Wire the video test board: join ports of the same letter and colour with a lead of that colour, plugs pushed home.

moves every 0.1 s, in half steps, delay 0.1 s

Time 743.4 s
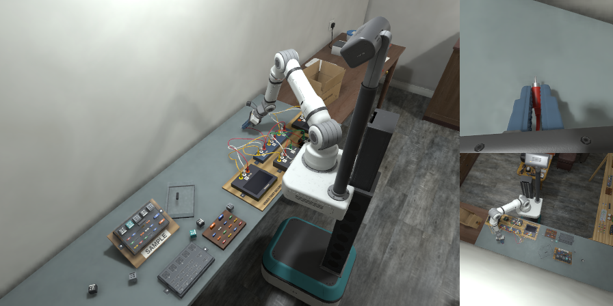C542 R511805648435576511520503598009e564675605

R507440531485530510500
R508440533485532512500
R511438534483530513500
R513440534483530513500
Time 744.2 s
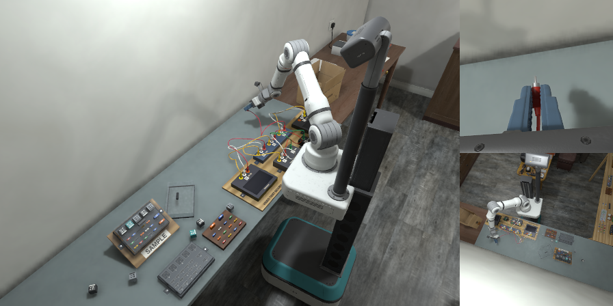C542 R517781662430568523557532576009e573663600

R545476524481530511500
R547478523481530511500
R547478523481530511500
R547476523483530511500
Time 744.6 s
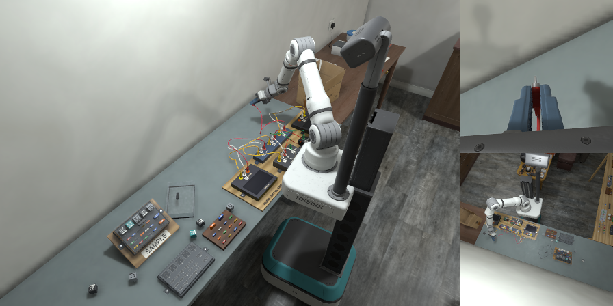C542 R527776667431566529569547555009e580660599

R547476523483530511500
R549478522481528513500
R550478524481528513500
R550478524481530513500
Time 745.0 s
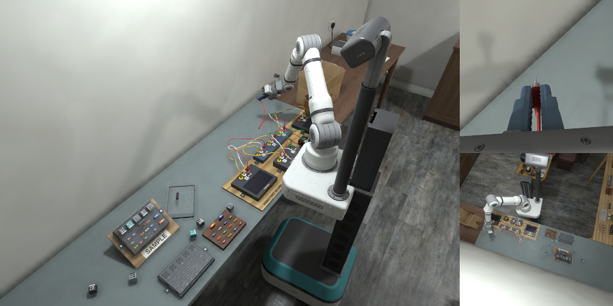C542 R538771672432564535573560532009e586657598

R549478522481530513500
R547480519482528515500
R548484514482528515500
R550490507481528513500
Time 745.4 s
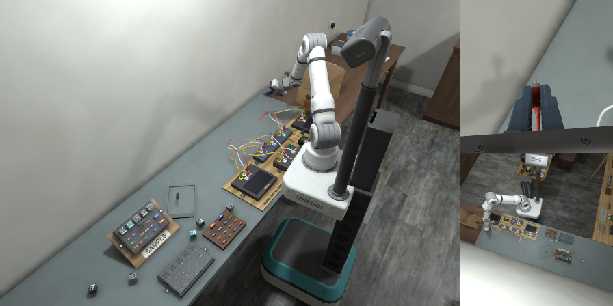C542 R548766676433562542570571507009e592655597

R548496497479526512500
R547500489477526513500
R548504486478526515500
R549506484478526515500
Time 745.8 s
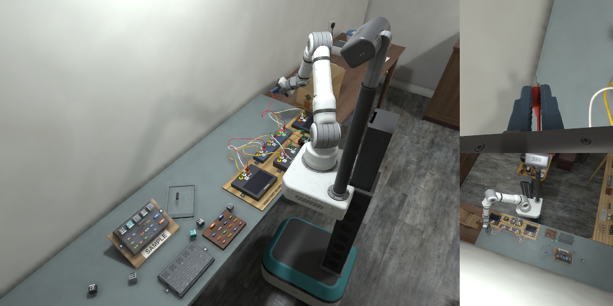C542 R559766675436562545561577482009e597654595

R548506484478526515500
R548506484478526515500
R548504484478526515500
R549506484478526515500
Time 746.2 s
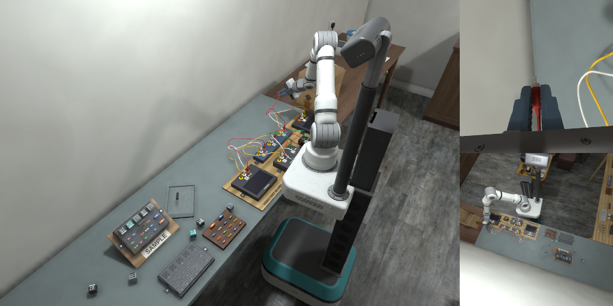C542 R569767672438562547546578458009e603652594

R548506484478526515500
R548506484478528515500
R548506484480528514500
R548504484480526516500
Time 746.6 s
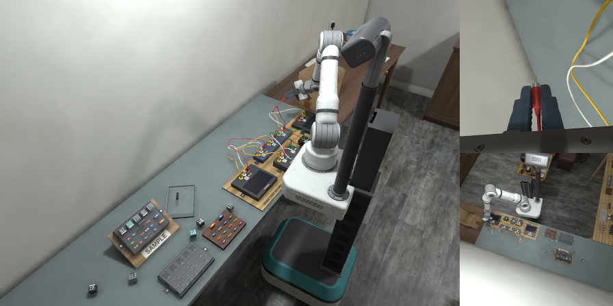C542 R580768668440563549527574438009e608652592

R545506483480526516500
R544506481480528516500
R542508480480528516500
R541510478480526516500
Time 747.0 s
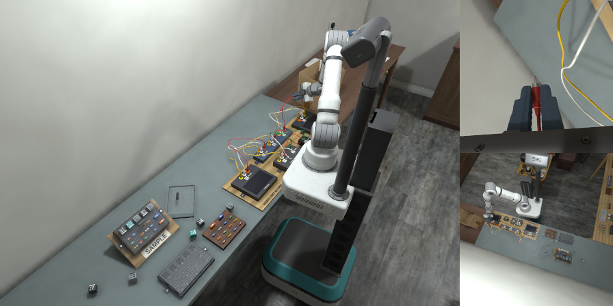C542 R590770664443563552504565424009e613651591

R538512475478526517500
R537514473478526517500
R533516473478524517500
R530520476479524518500
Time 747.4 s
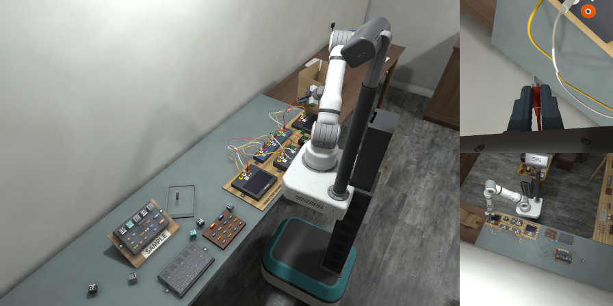C542 R598772659445564553481552417009e618651589

R523528481479524518500
R514538486479522518500
R507546491477520519500
R502550495475520520500
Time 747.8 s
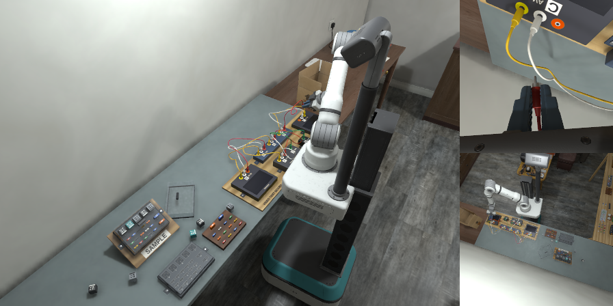C542 R602779655445565552460534415009e623656593

R499552498475520518500
R496550501477518517500
R490548508479516518500
R489544515483516517500
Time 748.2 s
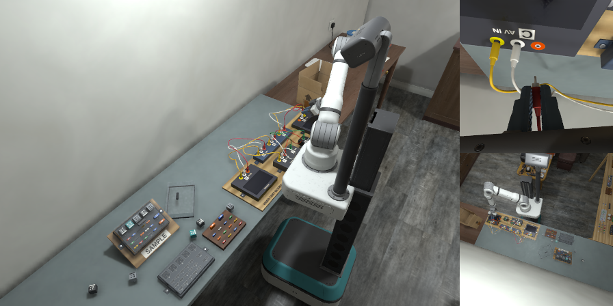C542 R602789655443566549446515417009e625663598

R489532515487512511500
R491520510492506507500
hold
hold
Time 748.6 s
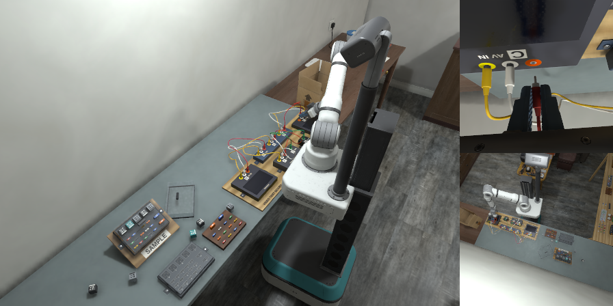C542 R600797658440565547438500421009e625670604

R500498500500500500500
hold
hold
hold
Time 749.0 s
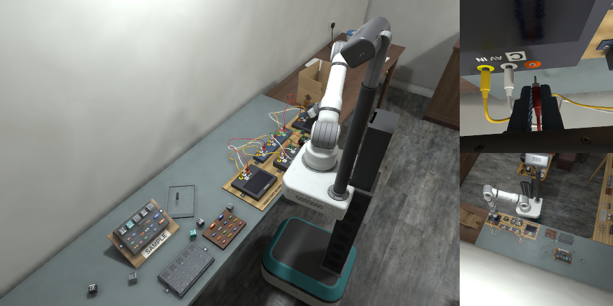C542 R600797658440565547438500421009e625670604

hold
hold
hold
hold
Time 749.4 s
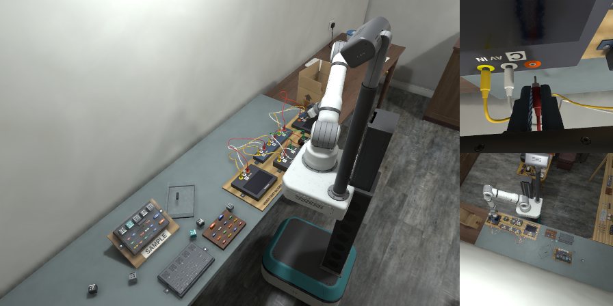C542 R600797658440565547438500421009e625670604

hold
hold
hold
hold
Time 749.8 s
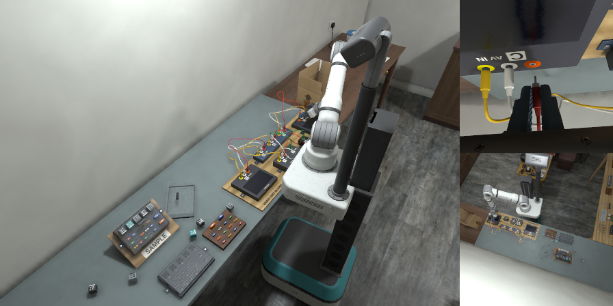C542 R600797658440565547438500421009e625670604

R501506502
R503512503
R503512501
R502508499
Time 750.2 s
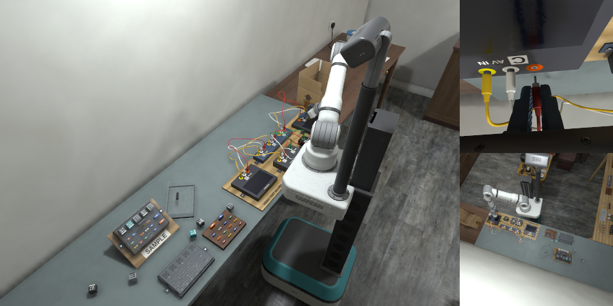C542 R600799658440565547438500421009e625672605

R500510500
R500512500
R500514500
R500514500
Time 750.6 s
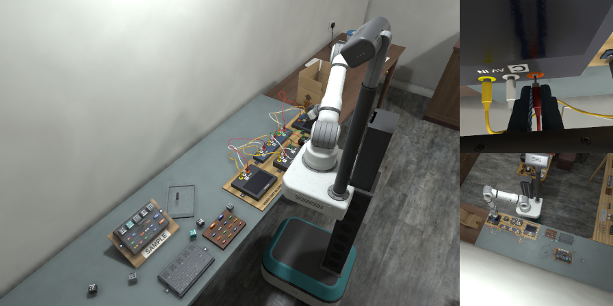C542 R600801658440565547438500421009e626674606

R500514500
R500518500
R501520502
R501524502
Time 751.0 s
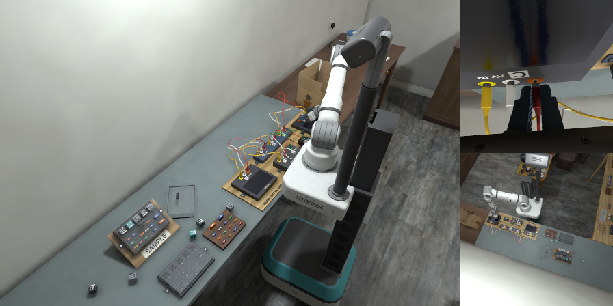C542 R600802658439564547439500421009e627676607

R499528503497502497500
R499528503
R498528501
hold
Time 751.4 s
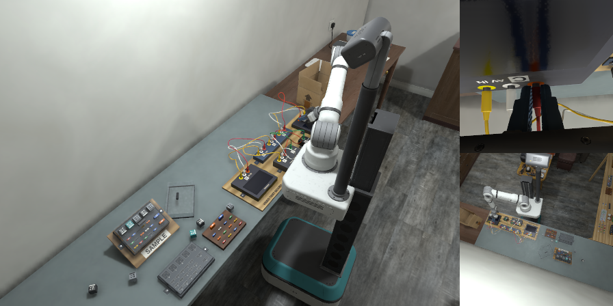C542 R600803658439563548438501421009e627677607

hold
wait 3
R498526501
R500514500
R500504500494500496510
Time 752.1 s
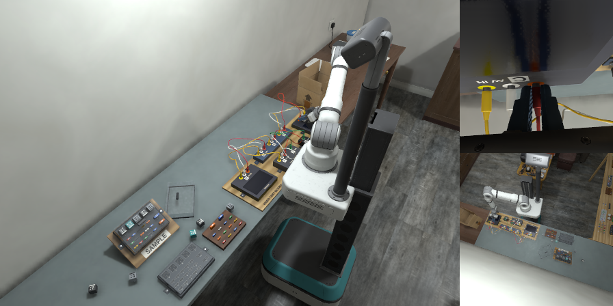C542 R600803658439563548438500421009e627677607

R500502500494500496509
hold
hold
R502498499
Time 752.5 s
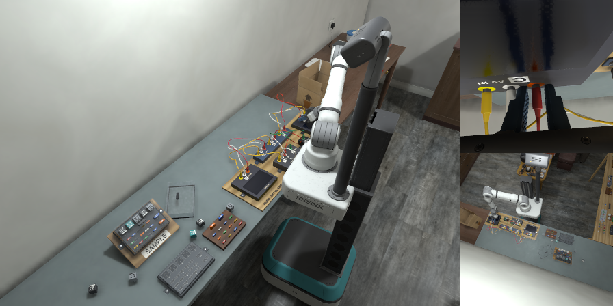C542 R600804658440565547438499421018e626676607

R507494495
R512488491
R522476483
R528464479
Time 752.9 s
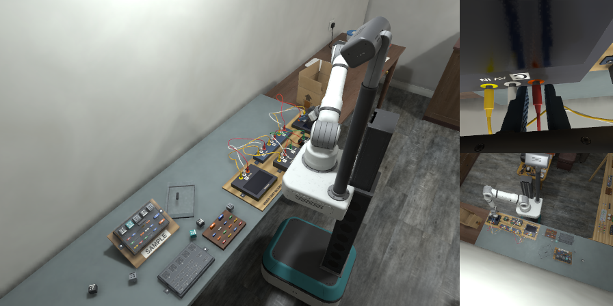C542 R603801656440565547438500421018e628673604

R531448475
R530436476
R525424480
R520414484500500500532
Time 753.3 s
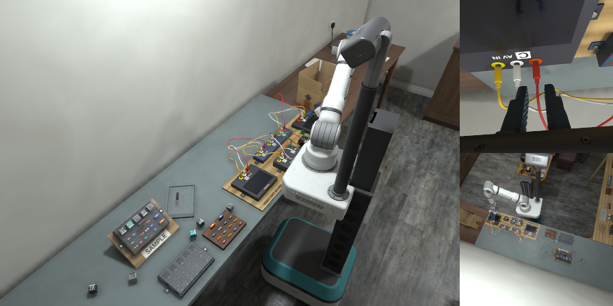C542 R609787651441565547438500422018e630662595

R517408487
R515406488
R512408491
R510418492
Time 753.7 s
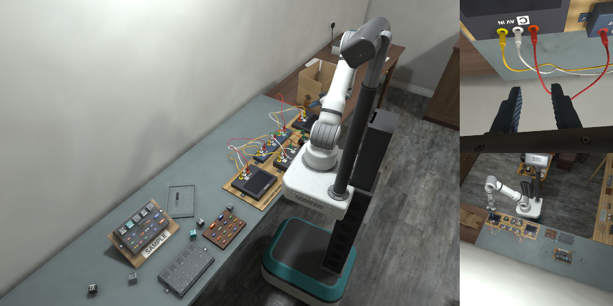C542 R612767648441565547438500422042e626647581

R509440495
R506464498
R502484499
hold
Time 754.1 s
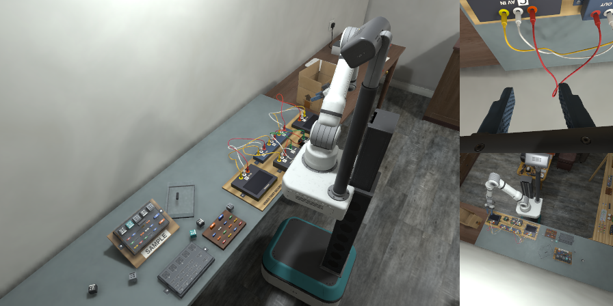C542 R614758648441566547438500422050e624642575

hold
hold
hold
hold
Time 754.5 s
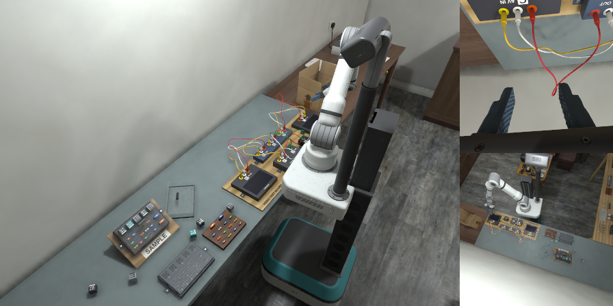C542 R614758647441565547438500422050e624642575

hold
hold
hold
hold
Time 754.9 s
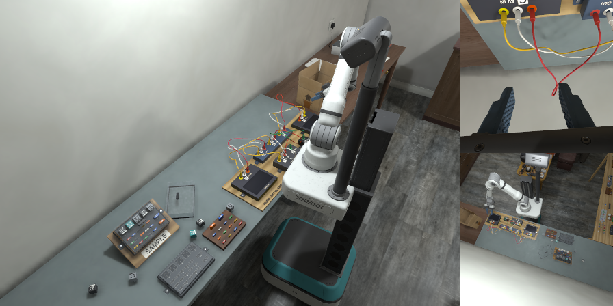C542 R614758647441565547438500422050e624642575

done
